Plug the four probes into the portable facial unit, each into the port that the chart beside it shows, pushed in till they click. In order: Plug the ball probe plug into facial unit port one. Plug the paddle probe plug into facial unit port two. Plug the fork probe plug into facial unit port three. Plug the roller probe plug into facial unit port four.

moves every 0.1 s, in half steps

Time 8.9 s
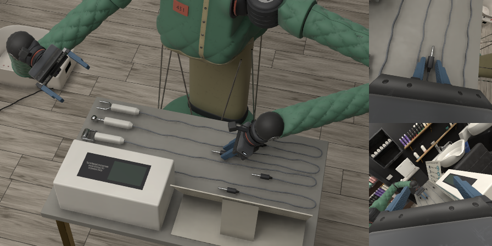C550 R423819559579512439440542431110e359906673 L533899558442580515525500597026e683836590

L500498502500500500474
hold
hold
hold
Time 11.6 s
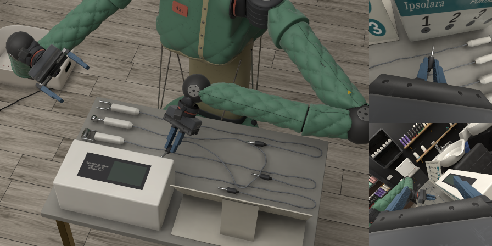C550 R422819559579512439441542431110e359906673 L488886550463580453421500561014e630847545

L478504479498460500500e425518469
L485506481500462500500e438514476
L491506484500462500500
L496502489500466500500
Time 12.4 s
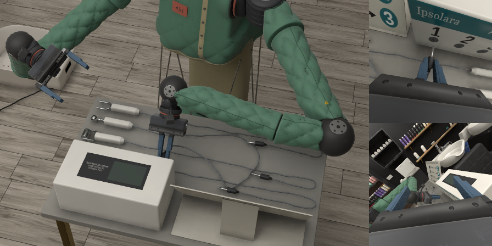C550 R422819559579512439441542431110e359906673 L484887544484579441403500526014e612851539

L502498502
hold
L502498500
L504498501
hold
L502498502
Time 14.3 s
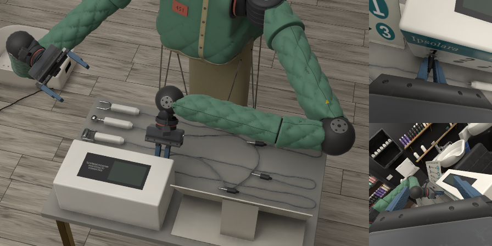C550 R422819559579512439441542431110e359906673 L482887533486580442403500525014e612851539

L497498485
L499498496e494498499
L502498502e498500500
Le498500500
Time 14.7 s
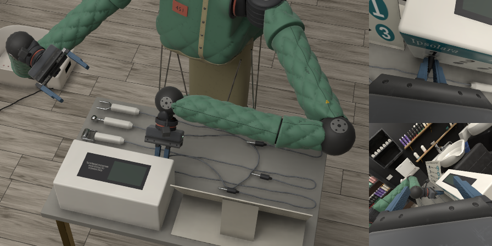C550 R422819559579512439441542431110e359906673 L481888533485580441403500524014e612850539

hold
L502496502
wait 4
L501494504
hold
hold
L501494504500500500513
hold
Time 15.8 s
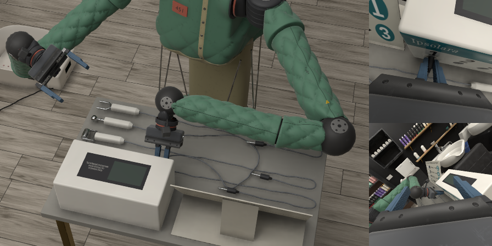C550 R422819559579512439441542431110e359906673 L481888533485580442403500525014e612850539

hold
hold
hold
hold
hold
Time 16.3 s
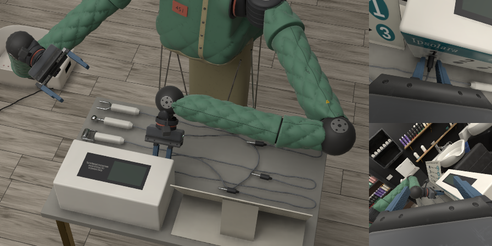C550 R422819559579512439441542431110e359906673 L482887533485580441403500524027e612850539

hold
L502494502500502500500
L503488507500506500500
L514476511500516500500
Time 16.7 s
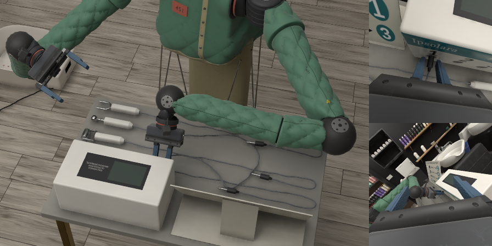C550 R422819559579512439441542431110e359906673 L482886533484580442403500526027e613849539

L533468510500528500500
L550468506500536502500
L564476498500540502500
L567486491500540500500
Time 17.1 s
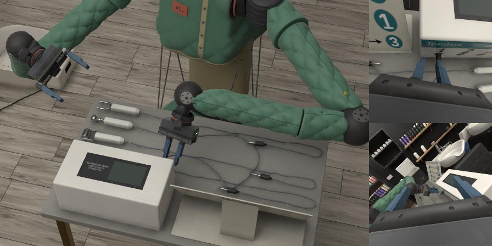C550 R422819559579512439441542431110e359906673 L491881534471579447412500548027e631845546

L568492487500540500500
L564498484500540500500e601482565
L564498484500540500500e595476566
L564498484500538500500
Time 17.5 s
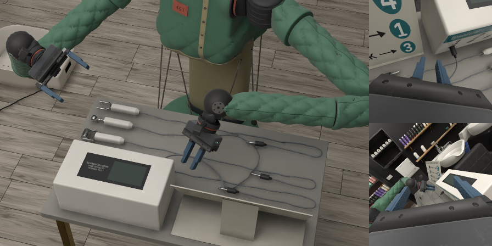C550 R422819559578512439440542431110e359906673 L503881531459580456427501569027e654841560

L566500484502538500500
L564500484502540500500
L567502483500540500500
L562504484500540500500
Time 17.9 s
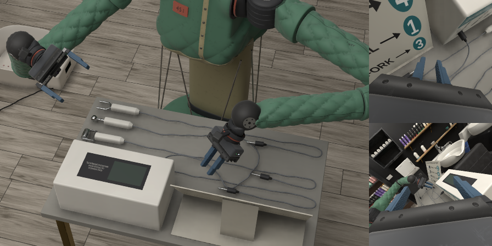C550 R422819559578512439440542431110e359906673 L517881528448580470450500586027e670838574

L562504484500540500500
L563504482500540500500
L563506482500538500500
L565508482500540500500
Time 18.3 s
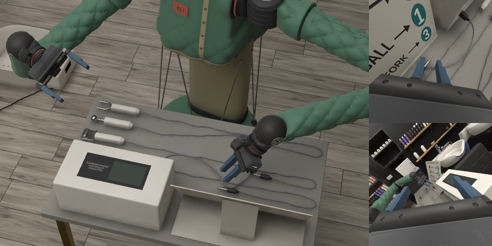C550 R422819559578512439440542431110e359906673 L532883523441580488479500598027e679836584

L562510484500540500500
L560510483500540500500
L552512486500540500500
L536512491500536500500
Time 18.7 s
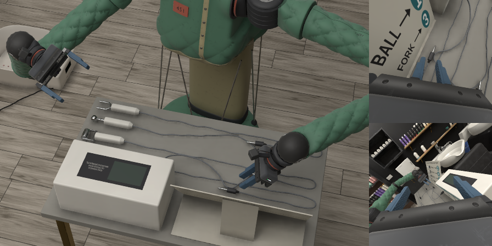C550 R422819559578512439440542431110e359906673 L544885519439580503504499600027e682835589

L519512496498532498500
L508508500498524498500
hold
hold
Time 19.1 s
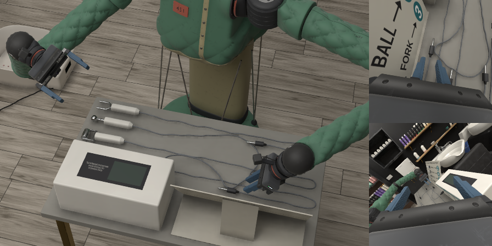C550 R422819559579512439441542431110e359906673 L548888518442580515524500597027e680836587

L499496504500500500500
hold
hold
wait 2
L498498502
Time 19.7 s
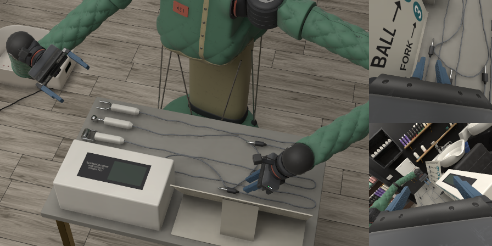C550 R422819559578512439440542431110e359906673 L548888518442580515525500597027e680836587

hold
hold
hold
L497506504500498500494
L495520507500496500500e494500491
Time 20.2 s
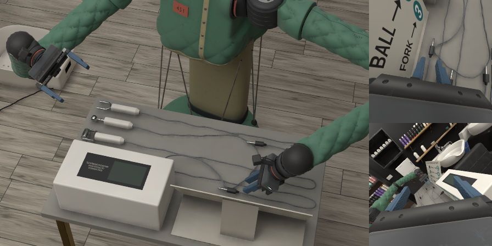C550 R422819559578512439440542431110e359906673 L547890518441580515524500597021e680837586

L490536508500494500500
L488542508498494500500
L484536507
L480522508500498500500
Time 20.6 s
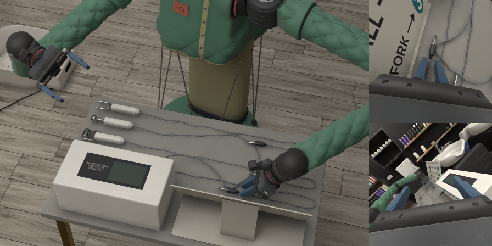C550 R422819559578512439440542431110e359906673 L544898519441580512521500598021e679837586

L474508507
L470502508
L468498508
L472496507
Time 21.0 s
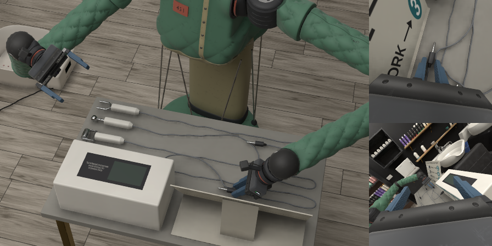C550 R422819559578512439440542431110e359906673 L539899520441580512520500598021e677839582

L482496507
L489496504
hold
hold
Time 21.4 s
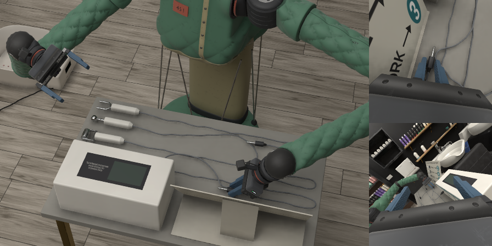C550 R422819559578512439440542431110e359906673 L537899521441580512520500598021e676839581

L499498504500500500479
hold
hold
L500496502
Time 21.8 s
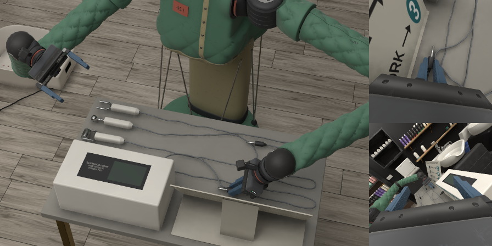C550 R422819559578512439440542431110e359906673 L536899521441580513520500598014e676839581

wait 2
L497486504498492500500
L491474506498484500500
L475462515500474500500
L457454524500466500500
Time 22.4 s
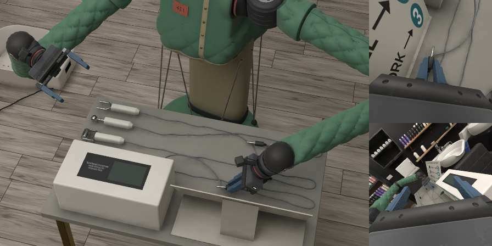C550 R422819559578512439440542431110e359906673 L534895522440580506510500600014e676838582

L444456534500464500500
L437462539500464500500
L435468540500462502500e470500466
L435472542500462502500
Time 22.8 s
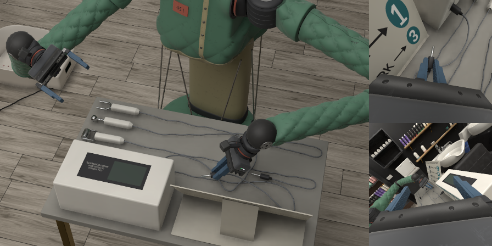C550 R422819559578512439440542431110e359906673 L522888529441580490483500599014e673838578

L432476544500462500500
L430480543500462500500
L430484543498462500500
L430486543500460500500
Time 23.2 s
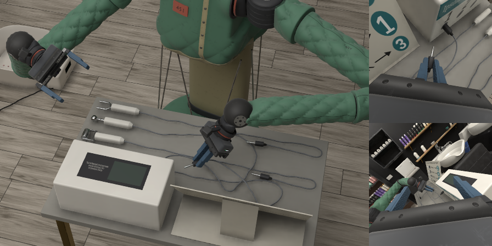C550 R422819559579512439440542431110e359906673 L510884536445580476460500592014e663840567

L430486543500460500500e407518425
L433490542500462500500e399514425
L431492541500464500500e386516425
L429494539500462500500e374520424
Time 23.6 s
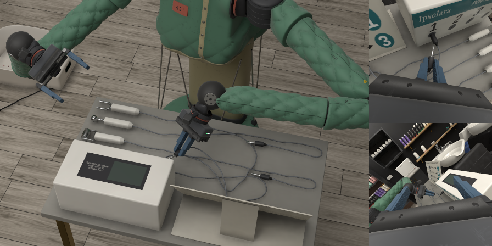C550 R422819559579512439441542431110e359906673 L494882546454580460434500575014e643843552

L425496538500462500500
L426498534498462500500
L425504528498462500500
L427510518500462500500
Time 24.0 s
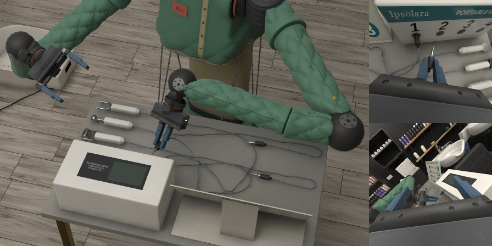C550 R422819559579512439441542431110e359906673 L478883552467579449416500554014e614848539

L438516502500462500500e378524470
L452518486500464500500e402516481
L473514480498470500500
L489508484500476500500
